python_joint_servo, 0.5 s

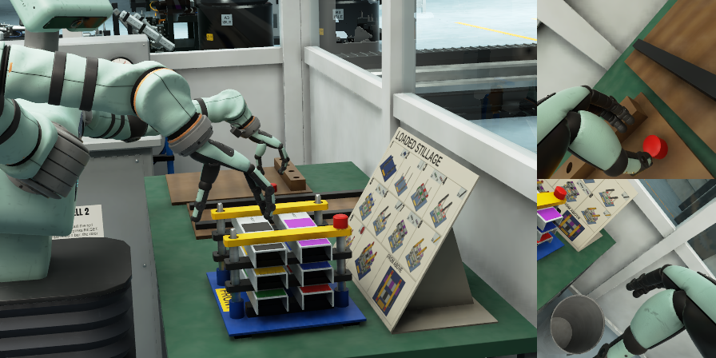R joints 63 146 -59 129 135 -47 17, 334 -445 280, -1 0 -100, 100 0 -1, 81, tips 13 -10 103, 18 89 104, 3 90 105. L joints 39 67 -12 53 96 -68 -3, 564 597 65, 0 0 -100, -100 1 0, 36, tips 13 -15 104, 18 -64 106, 4 -63 105. Torso joints 226. Base. Camera 197 -1641 648, 15 95 -26, 99 -17 -3
right.servo_j([1.101, 2.545, -1.035, 2.253, 2.348, -0.822, 0.299])
right.gripper.move(0.081)
right.move_thumb(0.013, -0.010, 0.103)
right.move_index(0.018, 0.089, 0.104)
right.move_middle(0.003, 0.090, 0.105)
left.servo_j([0.675, 1.176, -0.205, 0.933, 1.684, -1.191, -0.051])
left.gripper.move(0.036)
left.move_thumb(0.013, -0.015, 0.104)
left.move_index(0.018, -0.064, 0.106)
left.move_middle(0.004, -0.063, 0.105)
torso.move(0.226)
base.move(0.000, 0.000, 0.000)

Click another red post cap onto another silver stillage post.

right.servo_j([1.100, 2.544, -1.034, 2.253, 2.348, -0.822, 0.300])
left.servo_j([0.668, 1.149, -0.207, 0.912, 1.666, -1.160, -0.079])
left.gripper.move(0.037)
left.move_thumb(0.012, -0.014, 0.104)
left.move_index(0.018, -0.065, 0.105)
